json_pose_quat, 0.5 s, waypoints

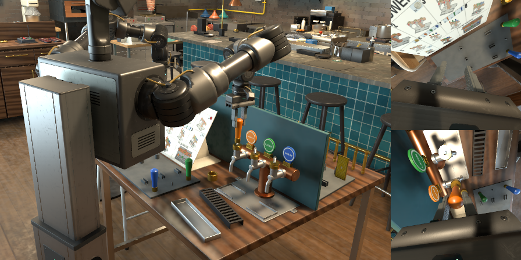R 563 -187 299, 0 0 -100, -93 37 0, 30. L 610 261 312, 0 0 -100, -86 -51 0, 44. Base. Camera -696 -880 817, 76 54 -36, 59 -81 2
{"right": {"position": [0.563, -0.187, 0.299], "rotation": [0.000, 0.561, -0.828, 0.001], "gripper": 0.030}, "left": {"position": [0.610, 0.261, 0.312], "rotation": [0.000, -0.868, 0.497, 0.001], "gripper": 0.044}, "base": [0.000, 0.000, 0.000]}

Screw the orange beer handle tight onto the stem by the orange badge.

{"right": {"position": [0.564, -0.186, 0.298], "rotation": [0.001, -0.021, -1.000, 0.002], "gripper": 0.022}, "left": {"position": [0.611, 0.261, 0.313], "rotation": [0.000, -0.865, 0.501, 0.001]}}
